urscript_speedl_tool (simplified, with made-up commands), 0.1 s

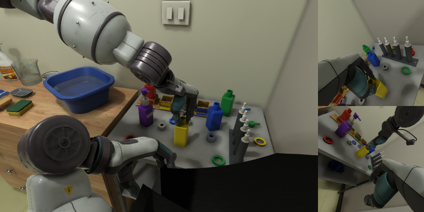R -19 395 248, 35 92 -17, 68 -12 72, 50, tips 22 23 154, 30 93 155, 6 93 154. L 76 387 490, 0 100 -1, -72 0 -69, 18, tips 21 -35 153, 30 -76 154, 6 -70 154. Base. Camera 1306, -1 57 82, 100 2 0

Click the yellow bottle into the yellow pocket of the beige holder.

right: speedl(in_tool([0.000, 0.000, 0.000, 0.00, 0.00, 0.00]), a=5)
right: rq_move(148)
right: set_thumb([0.000, 0.000, 0.000])
right: set_index([0.000, 0.000, 0.000])
right: set_middle([0.000, 0.000, 0.000])
left: speedl(in_tool([0.000, 0.000, 0.000, 0.00, 0.00, 0.00]), a=5)
left: rq_move(252)
left: set_thumb([-0.001, -0.065, -0.019])
left: set_index([0.001, 0.027, -0.006])
left: set_middle([0.000, -0.032, -0.008])
set_base([0.000, 0.000, 0.00])
